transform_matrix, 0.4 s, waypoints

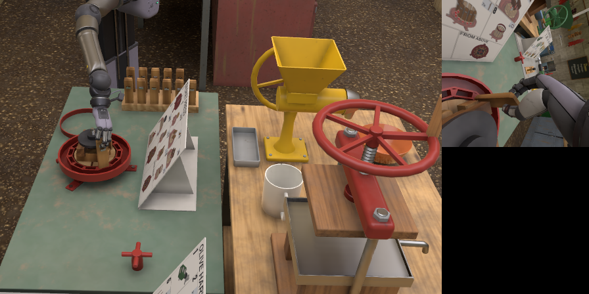R 400 -711 172, -15 -23 -96, 81 -58 2, 22, tips 13 22 104, 20 56 105, 5 57 105, -8 34 55. Base. Camera 1346 -1772 1225, -35 72 -60, 88 47 6
matrix: 0.563 0.814 -0.145 0.400 0.781 -0.581 -0.230 -0.711 -0.272 0.016 -0.962 0.172; gripper: 0.022; thumb: 0.013 0.022 0.104; index: 0.020 0.056 0.105; middle: 0.005 0.057 0.105; ring: -0.008 0.034 0.055
base: 0.000 0.000 0.000

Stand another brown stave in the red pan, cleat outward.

matrix: 0.572 0.809 -0.133 0.404 0.779 -0.587 -0.220 -0.700 -0.256 0.022 -0.966 0.241; gripper: 0.023
